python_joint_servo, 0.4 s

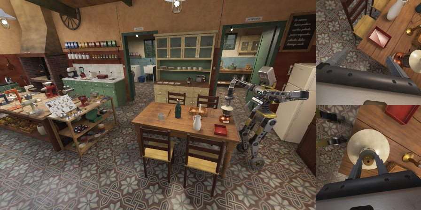R joints 113 13 -116 78 -63 76 128, 496 -49 288, 0 0 -100, 95 31 0, 38. L joints -15 119 26 118 97 -59 43, 457 320 398, 53 0 -85, -1 -100 0, 110. Torso joints 459. Base. Camera 1535 1621 1084, -2 -91 -41, -100 4 -3
right.servo_j([1.967, 0.232, -2.028, 1.361, -1.104, 1.326, 2.241])
right.gripper.move(0.038)
left.servo_j([-0.257, 2.076, 0.446, 2.062, 1.696, -1.037, 0.758])
left.gripper.move(0.110)
torso.move(0.459)
base.move(0.000, 0.000, 0.000)

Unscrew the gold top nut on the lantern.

right.servo_j([1.993, 0.217, -2.069, 1.357, -1.065, 1.302, 2.619])
